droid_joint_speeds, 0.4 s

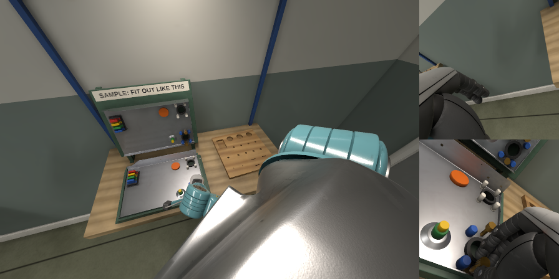R joints -16 8 -27 130 -37 -98 71, 286 -213 54, 2 3 -100, 61 -79 -1, 6, tips 14 35 124, 24 56 125, 6 56 124. L joints 11 65 -5 144 49 -88 49, 361 302 255, 0 0 -100, -100 0 0, 96, tips 15 12 123, 21 -106 124, 4 -106 125. Torso joints 436. Base. Head -50 46. Camera 83 -62 633, 45 -53 -72, -76 -65 0

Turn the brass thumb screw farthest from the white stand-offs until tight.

[0.07, -0.17, 0.04, -0.09, -0.14, -0.17, 0.16, 1.00, 0.000, 0.000, 0.000, -0.002, -0.003, -0.003, 0.000, 0.000, 0.000, -0.01, 0.00, 0.00, 0.00, 0.00, 0.00, 0.00, 0.00, 0.000, 0.000, 0.000, 0.000, 0.000, 0.000, 0.000, 0.000, 0.000, 0.000, 0.000, 0.000, 0.000, 0.00, 0.00]
